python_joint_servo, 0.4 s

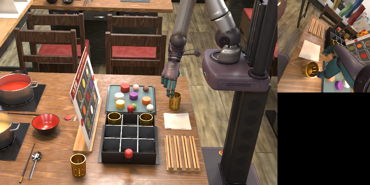R joints 26 31 16 142 -99 -29 15, 299 73 114, 0 0 -100, 28 96 0, 70, tips 15 5 124, 24 89 126, 7 89 125, -10 40 66, -21 39 60. Torso joints 699. Base. Camera 473 1589 1060, -1 -84 -54, -100 -1 3
arm.servo_j([0.457, 0.543, 0.282, 2.476, -1.732, -0.511, 0.262])
arm.gripper.move(0.070)
arm.move_thumb(0.015, 0.005, 0.124)
arm.move_index(0.024, 0.089, 0.126)
arm.move_middle(0.007, 0.089, 0.125)
arm.move_ring(-0.010, 0.040, 0.066)
arm.move_little(-0.021, 0.039, 0.060)
torso.move(0.699)
base.move(0.000, 0.000, 0.000)

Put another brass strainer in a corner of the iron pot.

arm.servo_j([0.521, 0.557, 0.213, 2.500, -1.824, -0.550, 0.208])
arm.move_thumb(0.015, 0.004, 0.124)
arm.move_index(0.024, 0.090, 0.126)
